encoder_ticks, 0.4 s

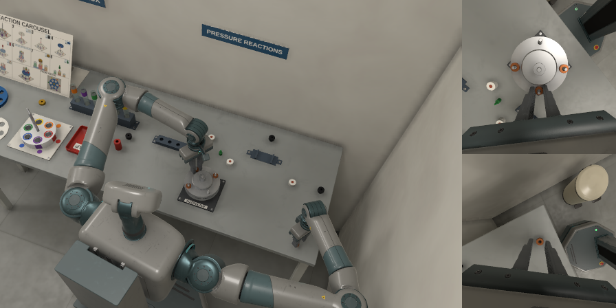R joints 119 81 -122 124 -88 84 -22, 437 -456 40, 1 1 -100, -90 44 0, 32. L joints 103 23 -98 115 100 -83 -26, 500 43 93, 0 0 -100, -90 45 0, 21. Torso joints 586. Base. Camera -333 -439 1623, 52 21 -83, 46 -89 6
3402,2967,654,3463,1042,2999,1803,32,3221,2315,937,3359,3183,1109,1751,21,586,0,0,2048

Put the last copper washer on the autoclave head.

3367,2964,643,3468,1013,2964,1813,32,3246,2322,955,3354,3218,1088,1762,40,586,0,0,2048
